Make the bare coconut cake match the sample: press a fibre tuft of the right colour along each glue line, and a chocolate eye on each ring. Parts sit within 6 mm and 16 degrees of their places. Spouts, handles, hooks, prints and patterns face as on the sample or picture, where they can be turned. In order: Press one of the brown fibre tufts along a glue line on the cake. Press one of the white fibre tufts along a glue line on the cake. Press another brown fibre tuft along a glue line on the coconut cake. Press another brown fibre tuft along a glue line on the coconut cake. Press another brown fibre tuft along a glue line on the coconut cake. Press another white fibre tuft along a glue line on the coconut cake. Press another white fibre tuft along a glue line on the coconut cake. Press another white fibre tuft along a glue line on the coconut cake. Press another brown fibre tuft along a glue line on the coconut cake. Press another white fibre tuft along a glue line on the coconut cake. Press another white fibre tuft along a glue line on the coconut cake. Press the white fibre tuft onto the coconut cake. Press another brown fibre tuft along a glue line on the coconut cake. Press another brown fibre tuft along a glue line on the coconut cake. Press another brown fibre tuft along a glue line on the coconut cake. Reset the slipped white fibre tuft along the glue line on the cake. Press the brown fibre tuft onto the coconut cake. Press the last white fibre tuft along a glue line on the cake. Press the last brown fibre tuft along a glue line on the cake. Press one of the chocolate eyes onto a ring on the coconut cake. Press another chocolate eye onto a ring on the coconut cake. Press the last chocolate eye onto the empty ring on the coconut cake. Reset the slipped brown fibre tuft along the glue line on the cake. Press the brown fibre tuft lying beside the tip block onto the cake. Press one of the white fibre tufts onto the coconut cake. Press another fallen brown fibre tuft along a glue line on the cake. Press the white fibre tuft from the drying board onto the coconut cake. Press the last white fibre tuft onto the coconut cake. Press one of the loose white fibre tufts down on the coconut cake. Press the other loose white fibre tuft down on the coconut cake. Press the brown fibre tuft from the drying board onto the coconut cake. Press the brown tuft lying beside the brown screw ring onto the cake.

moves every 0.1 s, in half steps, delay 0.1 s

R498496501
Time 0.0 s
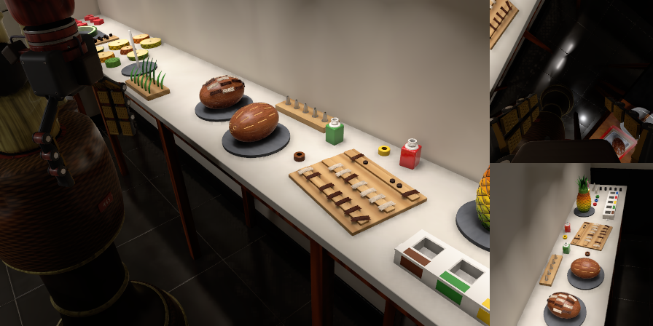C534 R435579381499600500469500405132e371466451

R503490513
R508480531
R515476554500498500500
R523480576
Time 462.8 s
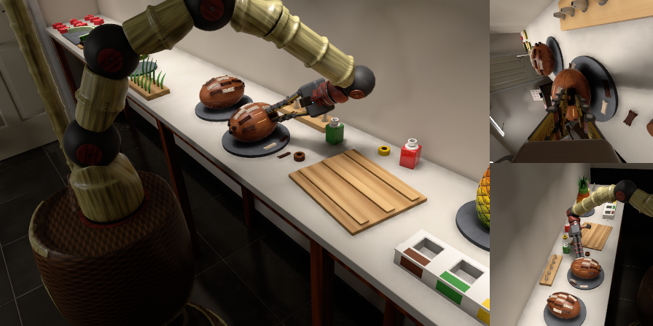C534 R510639520427548548528586457015e476545470

hold
hold
hold
R498496499
R501494498
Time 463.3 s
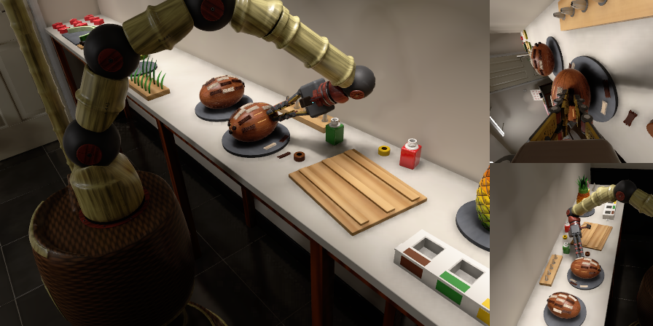C534 R510639520427548548528586457011e476545470

R503492495
R506490493
R505490495
hold
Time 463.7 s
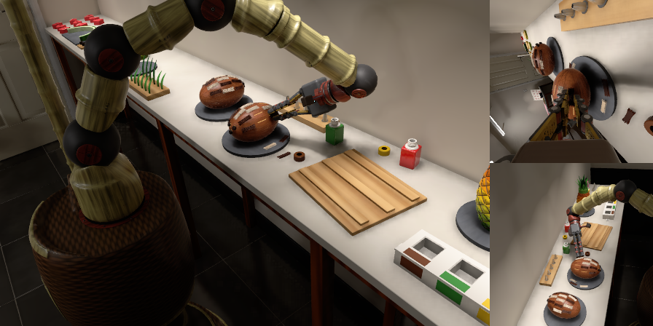C534 R511638519427548548528586457011e476545469

R501496498
hold
hold
hold
R493502504
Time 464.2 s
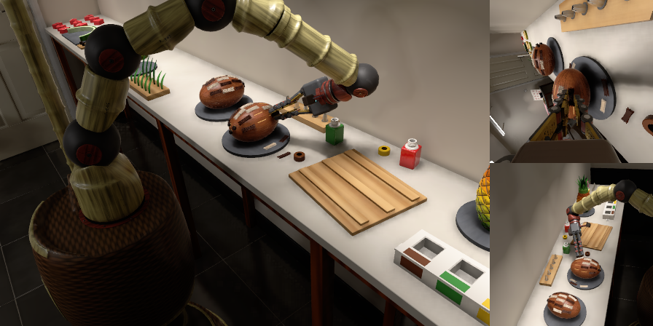C534 R511638519427548548528586457011e476545469

R488504507
R486504505
R491502504
hold
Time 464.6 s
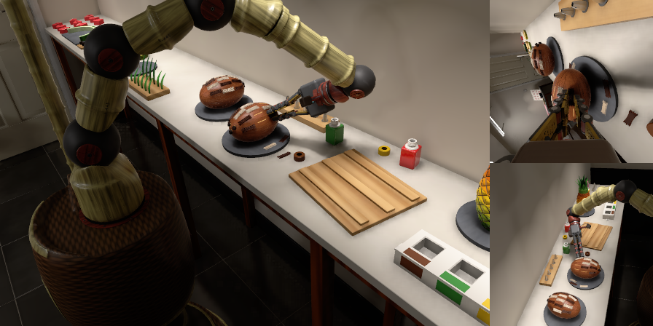C534 R509639520427548548528586457011e476545470

R496498501
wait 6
R496498501500500500507
hold
hold
hold
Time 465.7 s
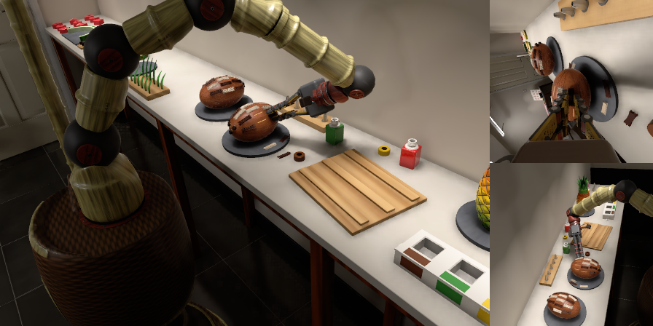C534 R509639520427548548528586457011e475545470

hold
hold
hold
hold
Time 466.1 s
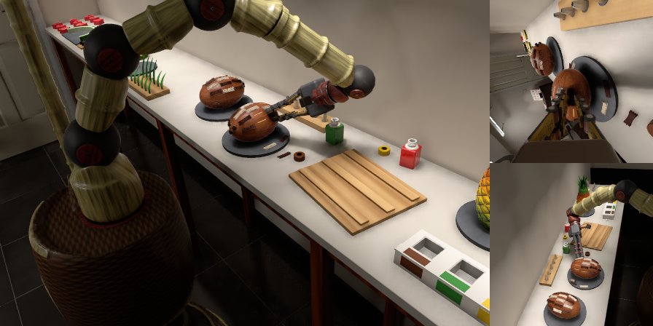C534 R510639520427548548528586457018e475545470

hold
R496498499
R496496499
hold
hold
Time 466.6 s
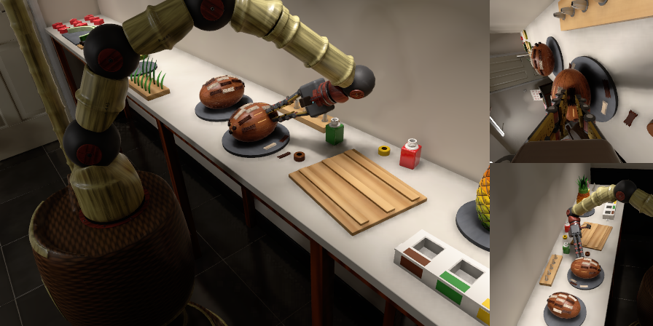C534 R509639520427548548528586457018e475544470

R498498499
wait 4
R498496499
R501496498
hold
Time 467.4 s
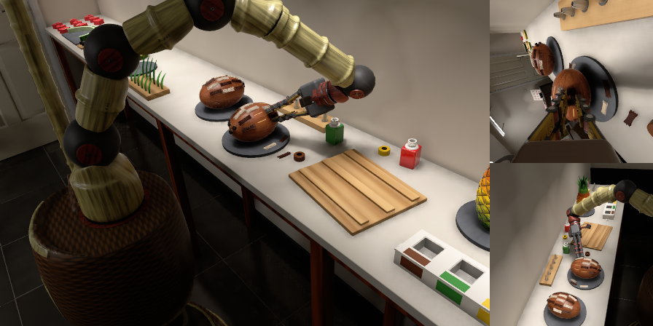C534 R510639520427548548528586457018e476545470

hold
hold
hold
R496498499
R496500499
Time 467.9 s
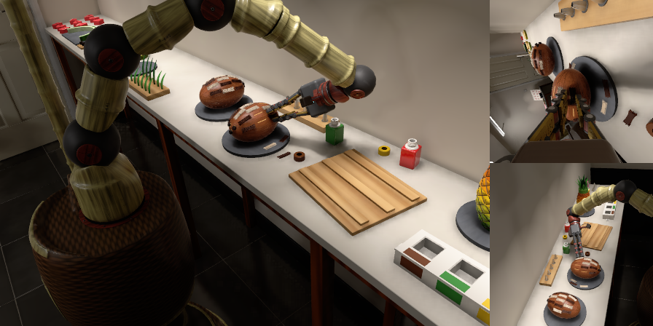C534 R510639520427548548528586457018e476545470

hold
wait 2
R498498499500500500491
hold
hold
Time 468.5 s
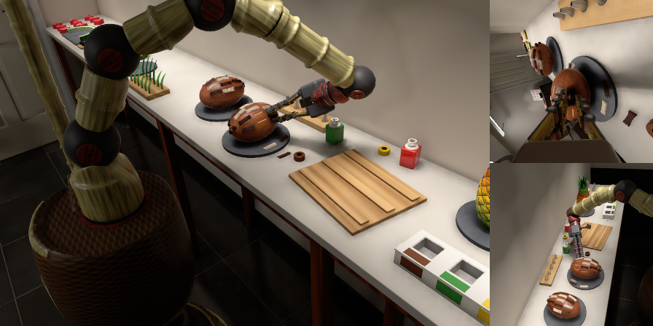C534 R510639520427548548528586457018e476545470

hold
hold
hold
R498496499500500500497
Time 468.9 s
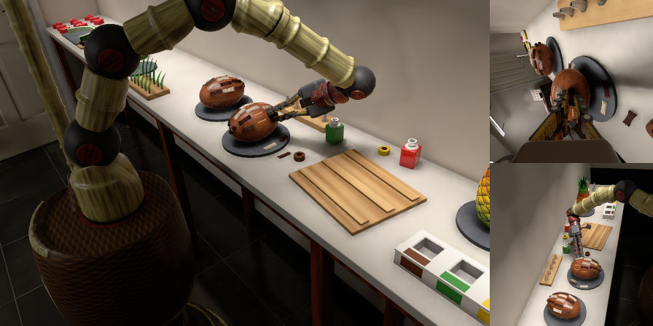C534 R510639520427548548528586457011e476545470

R501494498
R503492497
R505490495
R505490495
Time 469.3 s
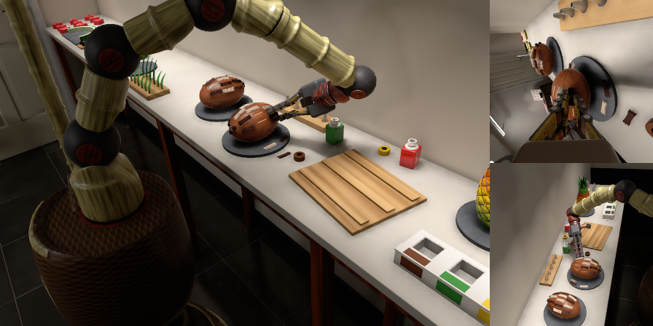C534 R510639520427548548528586457011e476545470

hold
R499496498
hold
hold
R513490483495502495500
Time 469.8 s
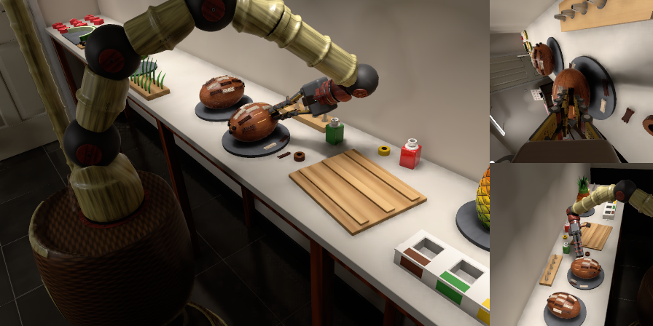C534 R511638519427548548528586457011e476545469

R526486463490504489500
R529486445486506482500
R525492434481508478500
R522496431477510476500
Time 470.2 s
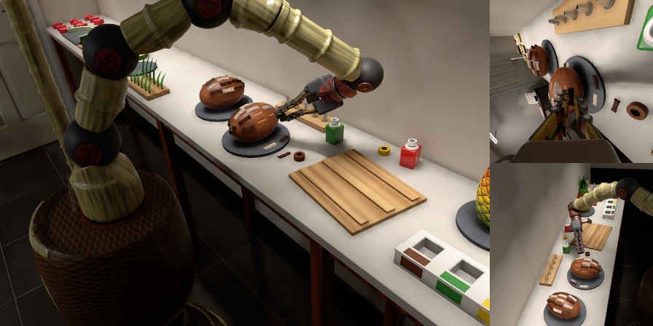C534 R516636512432556547533581451011e474541466

R520500431476510473500
R517504434474510473500
R514506438474510473500
R512506439474510473500
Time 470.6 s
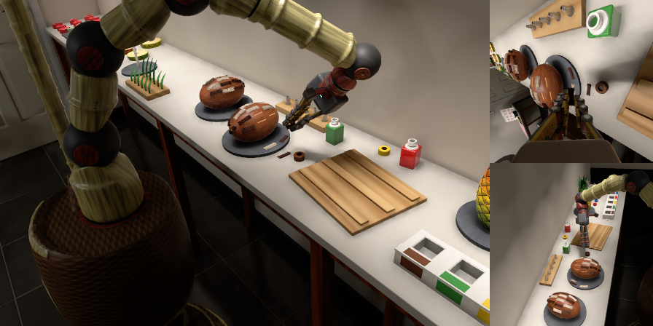C534 R521637495450578539543561433011e462531460

R512506439475510471500
R512508439475510471500
R510512438474510473500
R510516438474510473500
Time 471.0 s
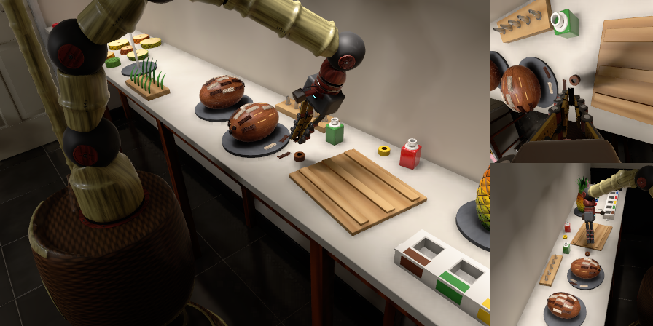C534 R524640482471592526548538421011e451524458

R510520437476510473500
R510526438477510476500
R511532443479510478500
R507532458484506483500
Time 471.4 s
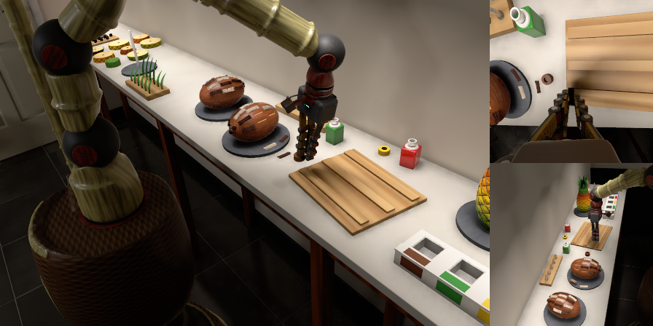C534 R526644470488598513546517413011e445521456

R502528476488504489500
R501520490493502494500
R499510498497502497500
R498502501499500498500
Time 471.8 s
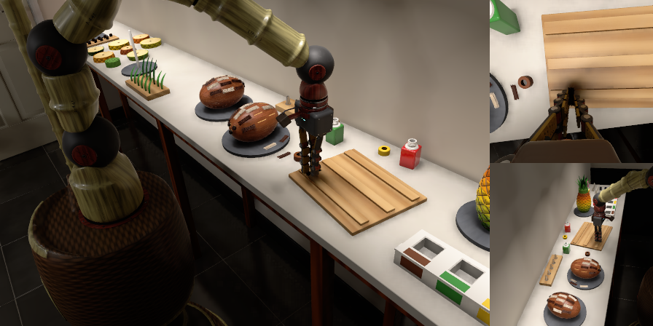C534 R528651463497600505544506410011e443522456

hold
hold
R498496499
R498498499
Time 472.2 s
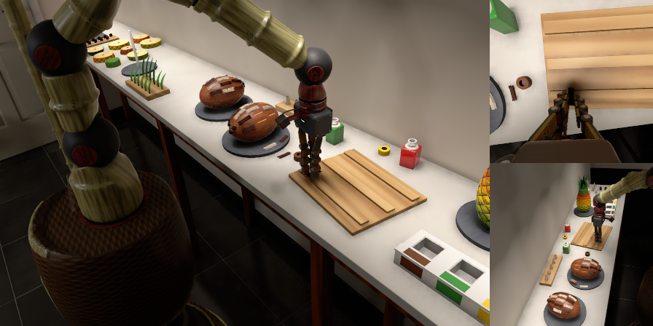C534 R528651463498600504544505410011e443522456

R498504499
R498508499
R498506499
hold
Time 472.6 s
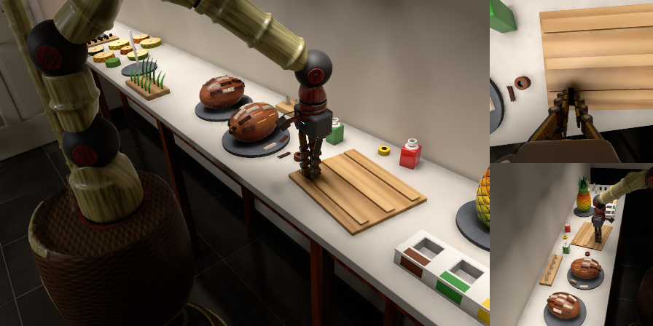C534 R528653463498600504544505410011e444522456

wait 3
R498498499
R498500499
hold
R498500501
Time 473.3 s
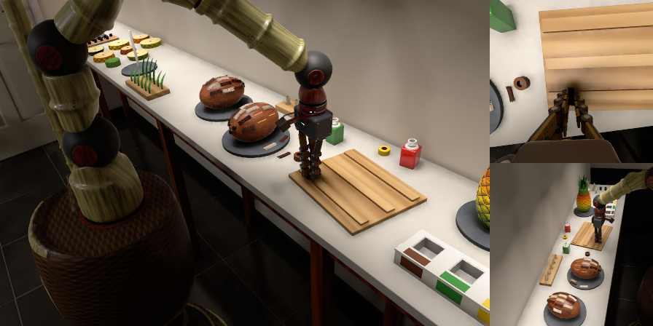C534 R528654463498600504544505410011e444523456

hold
R498500499
hold
R498500499
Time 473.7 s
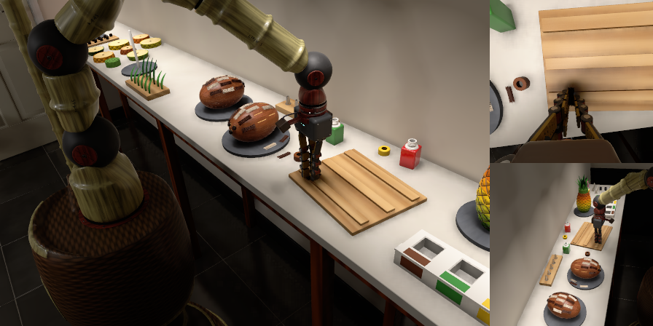C534 R528654463498600504544505410011e444523456

hold
R498496499
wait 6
R498496501500500500508
hold
hold
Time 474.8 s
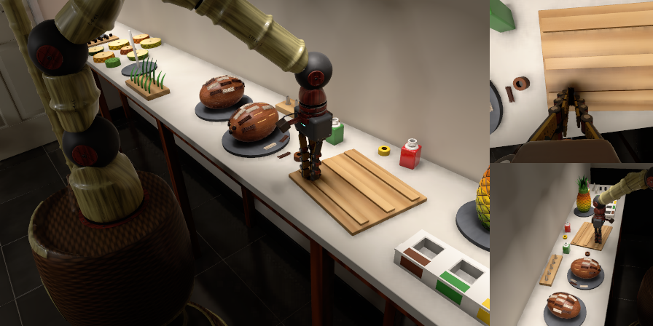C534 R528654464498600504544505410011e444523456

hold
hold
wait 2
R500496500
R504494501
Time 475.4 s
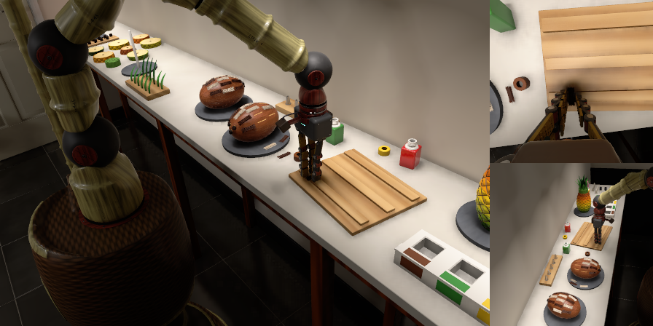C534 R528654464498600504544505410019e444523456

hold
hold
hold
R498498501
R498500501
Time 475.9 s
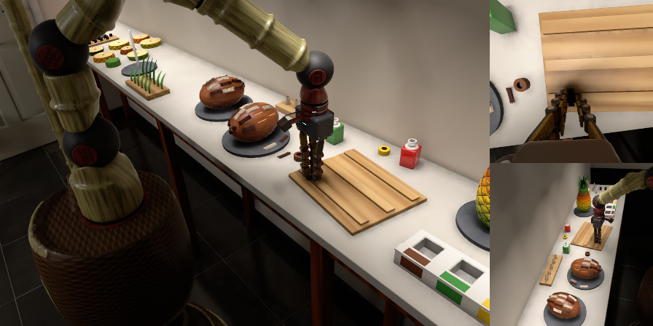C534 R528654464498600504544505410019e445523457

hold
R498500499
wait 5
R496498499500500500497
R496496499
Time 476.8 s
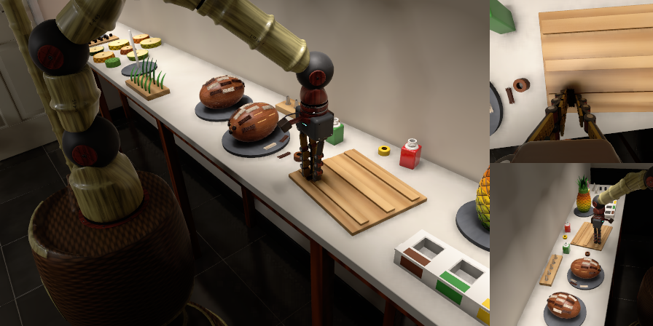C534 R528654464498600504544505410019e445523457

hold
hold
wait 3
R500496500500500500493
hold
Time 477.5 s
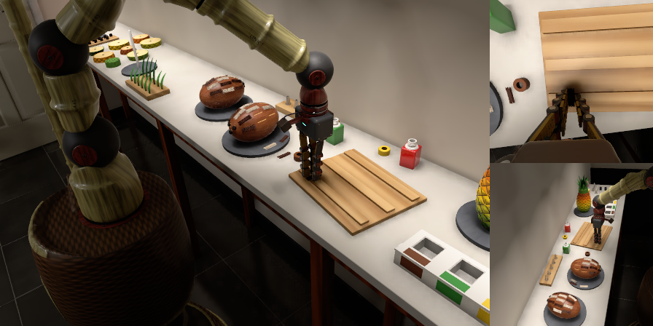C534 R528654464498600504544505410016e445523457

hold
hold
hold
hold
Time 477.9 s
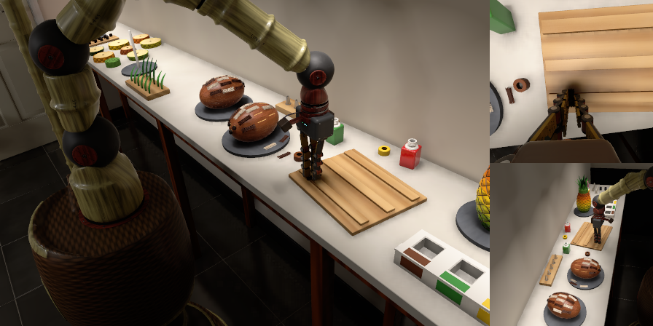C534 R528654464498600504544505410011e445523457

R496492499
R496484499
R496470507501500502500
R494456521508498508500
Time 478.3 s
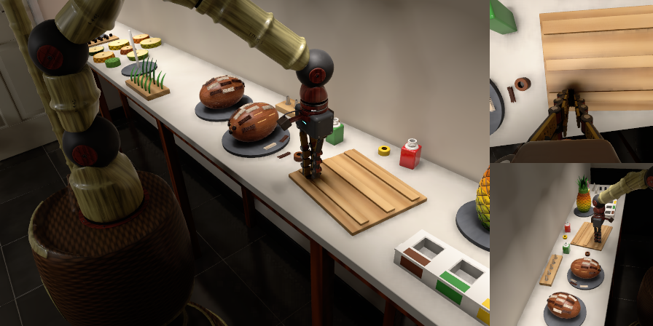C534 R528651464497600505544505410011e444522457

R492452537513494514500
R487458550517490521500
R486466560521490524500
R485472564523490524500
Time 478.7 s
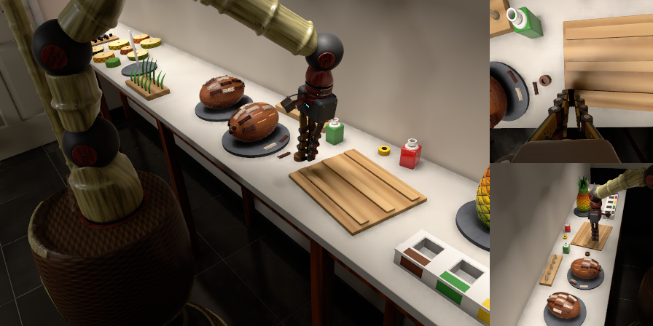C534 R526643473485598514547519414011e445521457

R485476564524488527500
R484480562526488527500
R486484562524490527500
R484486562524490527500
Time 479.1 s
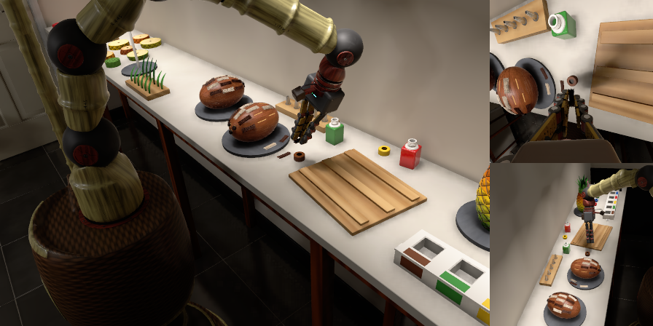C534 R524639486466590528548543423011e454525459

R484486562524488525500
R482490561524488525500
R479490565524490527500
R478492569524490527500
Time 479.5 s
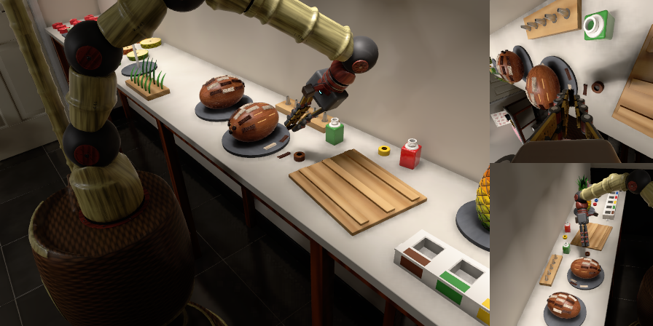C534 R520636502445573539542566438011e467534463

R475496570524490525500
R470498569523490524500
R469502556518494519500
R471506540513496514500
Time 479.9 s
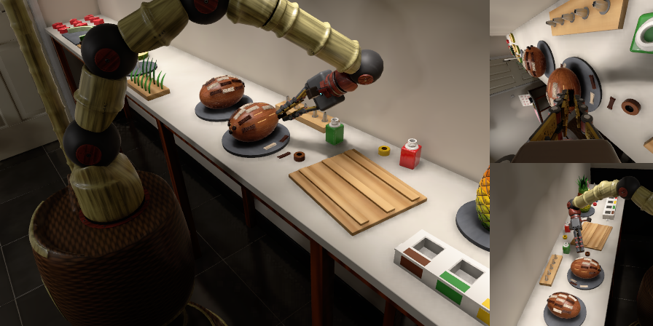C534 R515636516431556545534581451011e475542468

R479504524508498508500
R487502511
R493500504502500501500
hold
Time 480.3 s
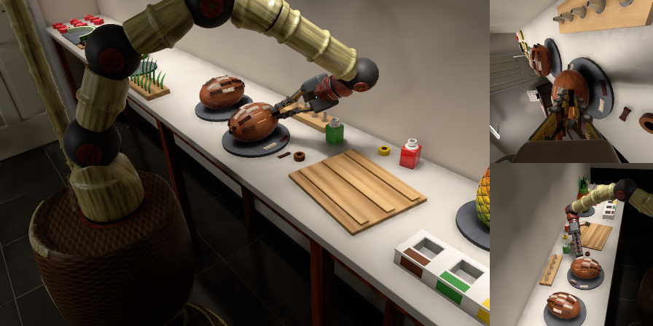C534 R512637519428552546531584455011e475543470

R498498499
hold
hold
R491502504501500502500
R484508506
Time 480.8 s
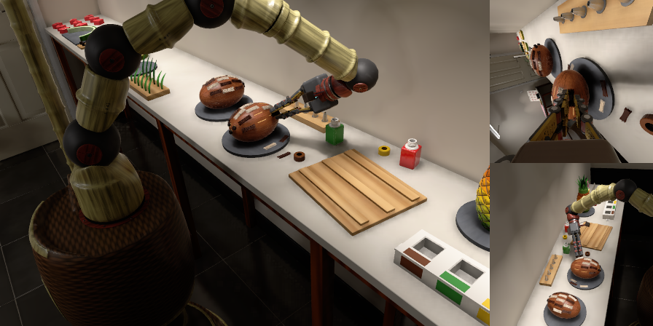C534 R512637520428552546531584455011e476543470

R484508506
R491502504
R493498502
hold
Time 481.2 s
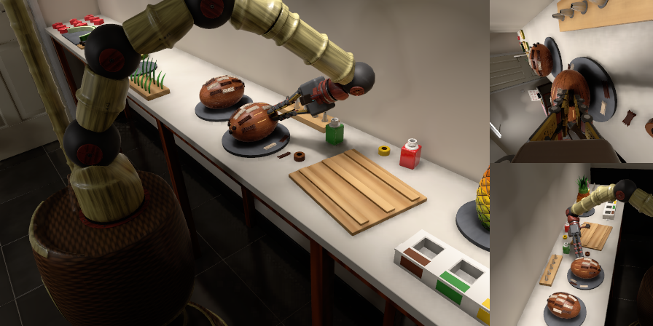C534 R510639521427551547530584456011e475544471

hold
R496498501
R496498501500500500507
hold
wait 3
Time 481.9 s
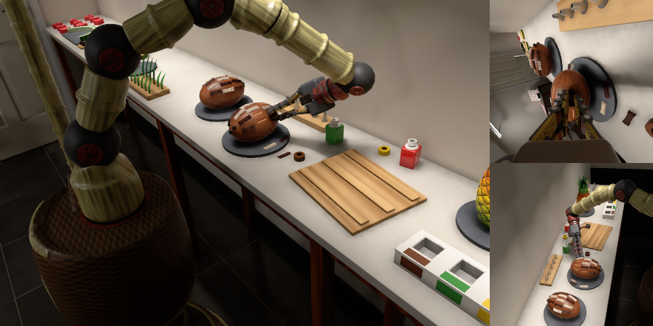C534 R510639521427551547530584456012e475544471

hold
hold
R498496499
R500496500
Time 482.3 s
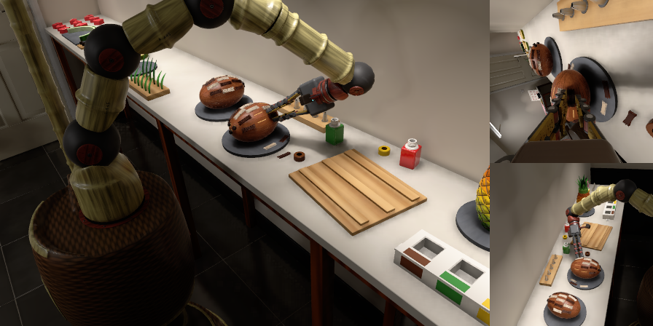C534 R510639521427551547530584456018e475544471

hold
hold
hold
R504492493
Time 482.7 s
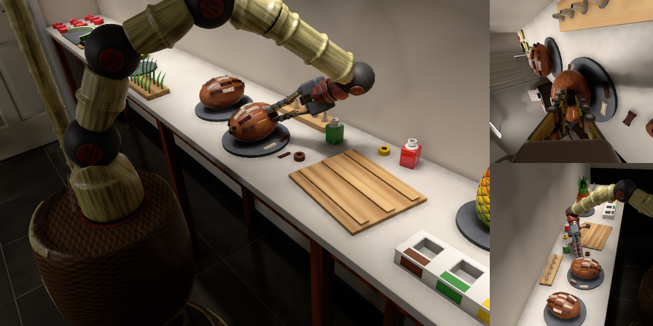C534 R510639521427551547530584456018e475544471

R511488488
R512488485495502495500
R507492481493502488518
R498494475489504480500
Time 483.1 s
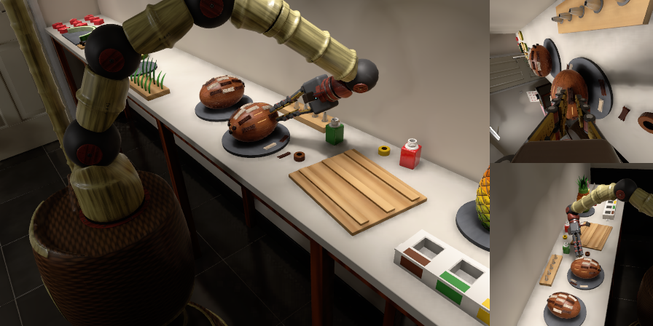C534 R513638518430555546533582453018e474542469

R491500473485506478500
R487502472482506475500
R488506476482506473500
R487508480480506472500
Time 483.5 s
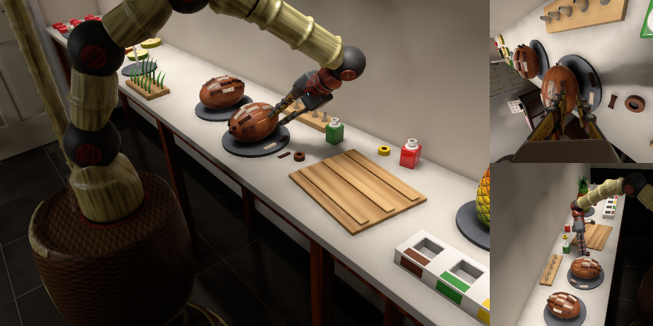C534 R511639512444572541544568442027e462532467

R485510479480506472500
R486512482480506472500
R486514484480506472500
R487516486480506472500
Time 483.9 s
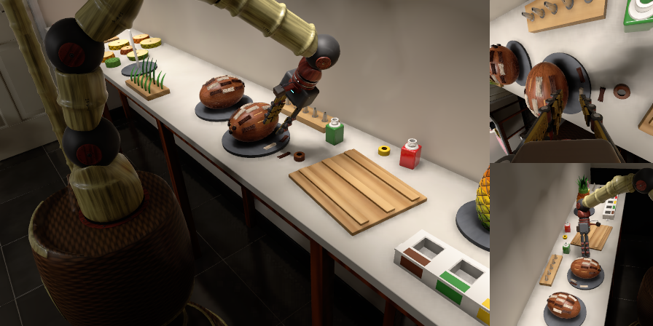C534 R508642508462587532554549431036e449523466

R485520488482506473500
R486522490484506475500
R489522493485506478500
R493518494488504482500
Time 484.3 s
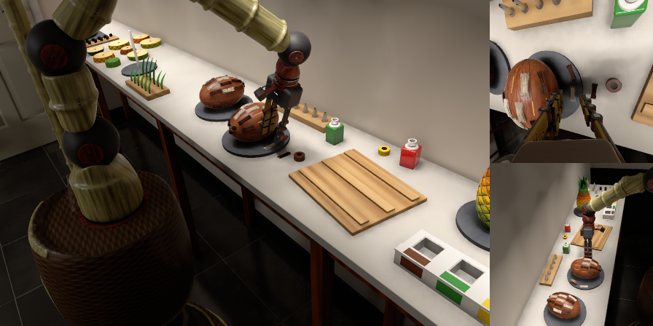C534 R505648506481596522557529423036e437519466

R495514497493502488500
R497508497495502495500
R496504499497502497500
hold
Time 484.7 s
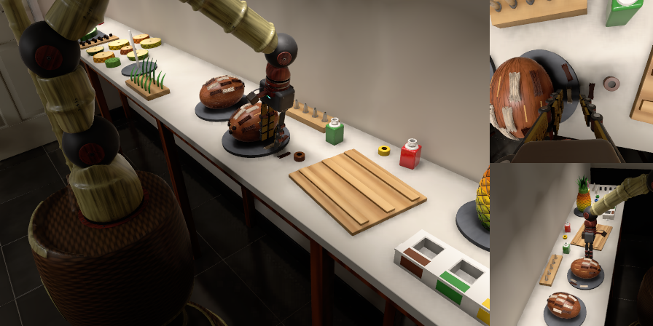C534 R505651506487598517558522421036e435519467

hold
hold
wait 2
R501496496
hold
